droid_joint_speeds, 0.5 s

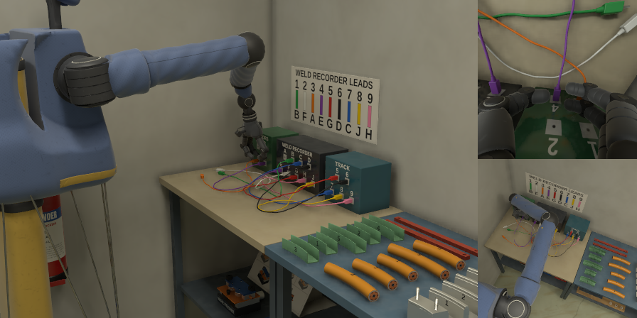R joints 98 2 -117 72 -64 4 72, 911 123 69, 20 0 -98, -1 100 -1, 23, tips 0 -23 158, 15 22 160, -15 22 160. Torso joints 768. Base. Camera -502 -1916 739, 52 81 -26, 84 -55 -2

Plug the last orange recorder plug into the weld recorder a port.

[0.08, 0.08, 0.10, 0.33, -0.08, -0.09, 0.17, 0.85, 0.000, 0.000, 0.000, 0.000, 0.000, 0.000, 0.000, 0.000, 0.000, 0.000, 0.000, 0.000, 0.000]
